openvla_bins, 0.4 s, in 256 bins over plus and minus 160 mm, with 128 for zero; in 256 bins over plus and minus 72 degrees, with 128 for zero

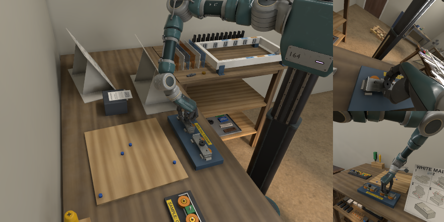R 91 33 1110, -3 79 61, 100 6 -3, 17, tips 15 31 123, 24 64 125, 6 63 124, -10 41 58, -21 40 52. Base. Camera 754, 4 -80 -60

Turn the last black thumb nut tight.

128 127 129 126 150 146 6 128 128 128 128 128 128 128 128 128 127 128 127 128 129 127 128 128 128
